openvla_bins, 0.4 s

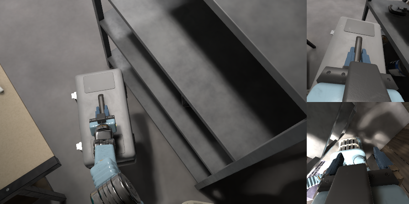R 536 124 824, -3 35 94, 98 17 -3, 94. L -205 33 1245, -16 -58 80, 98 -16 8, 22. Camera 1743, 3 -34 -94

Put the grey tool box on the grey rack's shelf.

128 128 128 128 128 128 255 148 126 53 130 128 130 0
